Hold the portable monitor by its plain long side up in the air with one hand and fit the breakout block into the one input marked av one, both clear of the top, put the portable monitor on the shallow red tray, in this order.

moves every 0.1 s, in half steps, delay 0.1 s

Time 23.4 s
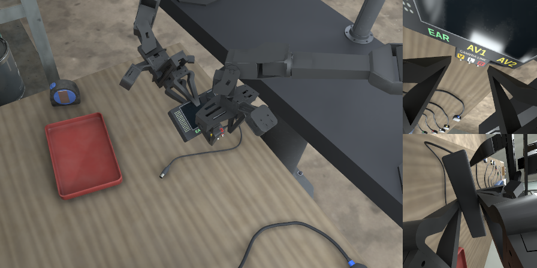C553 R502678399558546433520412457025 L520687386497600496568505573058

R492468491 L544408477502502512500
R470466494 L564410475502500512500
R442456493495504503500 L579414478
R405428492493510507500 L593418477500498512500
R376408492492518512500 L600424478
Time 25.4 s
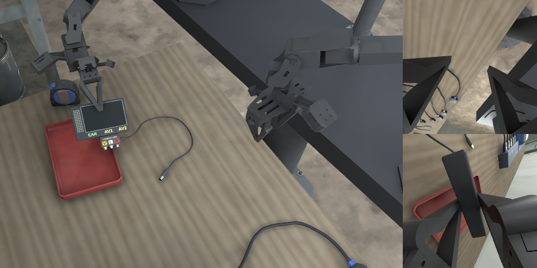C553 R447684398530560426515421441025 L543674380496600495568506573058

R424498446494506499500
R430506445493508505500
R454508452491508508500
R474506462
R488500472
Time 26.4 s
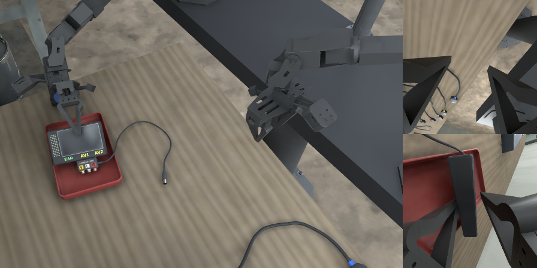C553 R436692388526559424512420442035 L543674380496600495568506573058

R501464494500500508500
R500460498506500511512
R500480502515500513500
R499498506521500514508
R500508508521500514500
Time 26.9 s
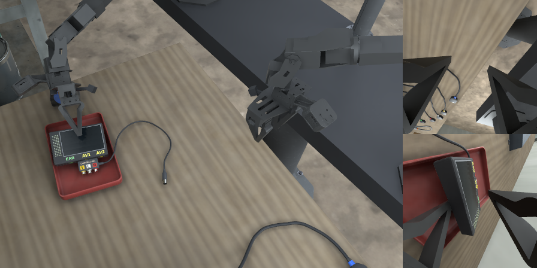C553 R436694390523567429515426435066 L543674380496600495568506573058

R498516509521500514500
R498510509519500513500
R493498507514500511500
R490472510510500510500
R484448511504500511500
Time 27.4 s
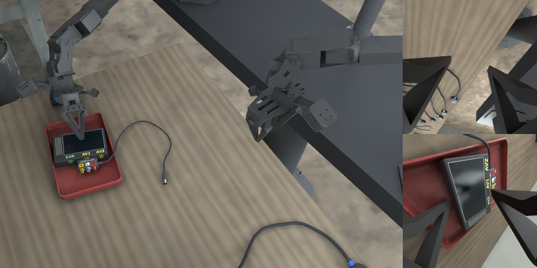C553 R436700392518578439519437425066 L543674380496600495568506573058

R485440509
hold
hold
R490424492491500506500
hold
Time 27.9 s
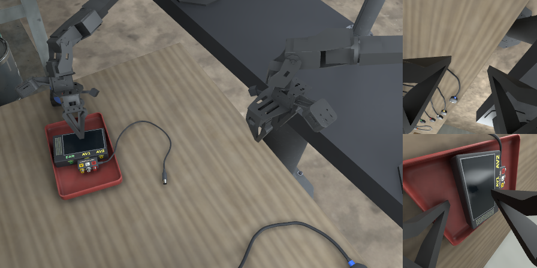C553 R435702395517581444520441422066 L543674380496600495568506573058

hold
R488424492
R487420494487500507500
R484406501
R485388507487498505500
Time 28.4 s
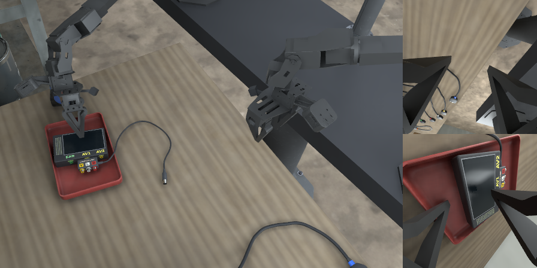C553 R435702396517581444520442421066 L543674380496600495568506573058

R486366511486498503500
R489352514484496499500
R489358516482496500500
R489370516
R492386520484498501500
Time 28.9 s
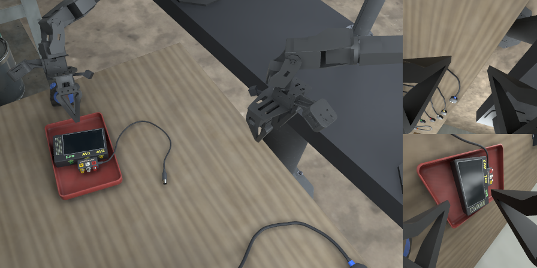C553 R434689399521579442520438424066 L543674380496600495568506573058

R496396523484498501500
R498398529484498501500
R498398531484498501500
R497396535482500502500
R497398535482500502500
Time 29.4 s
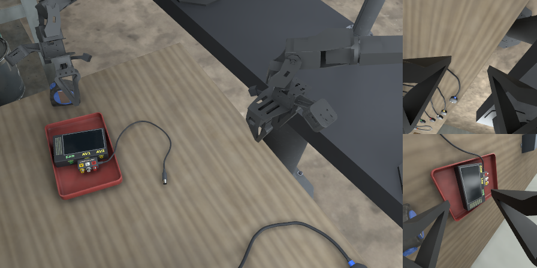C553 R434683406525576440519435426066 L543674380496600495568506573058

R495406527
hold
hold
hold
hold
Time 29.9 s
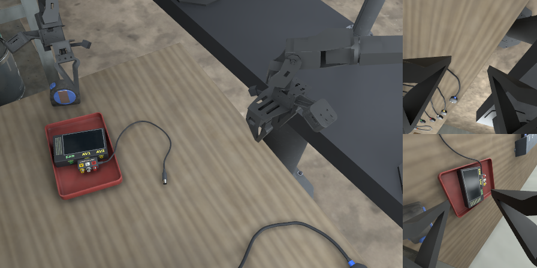C553 R434680409526574438518433428066 L543674380496600495568506573058

hold
hold
hold
hold
hold
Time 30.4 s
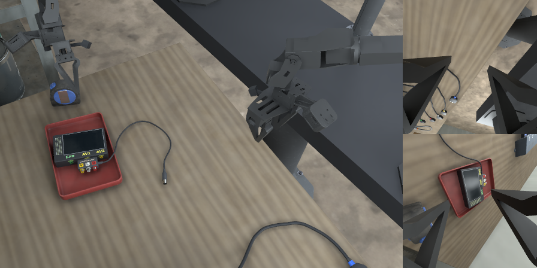C553 R434680409527574438518433428066 L543674380496600495568506573058

hold
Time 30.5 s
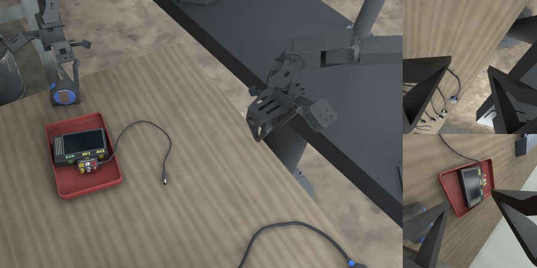C553 R434680409527574438518433428066 L543674380496600495568506573058

hold
hold
hold
hold
hold
hold
hold
hold
hold
hold
hold
hold
hold
hold
hold
hold
hold
hold
hold
hold
hold
hold
hold
hold
hold
hold
hold
hold
hold
hold
hold
hold
hold
hold
hold
hold
hold
hold
hold
hold
hold
hold
hold
hold
hold
hold
hold
hold
hold
hold
hold
hold
hold
hold
hold
hold
hold
hold
hold
hold
hold
hold
hold
hold
hold
R497436496
hold
R497436496489500506500
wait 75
done
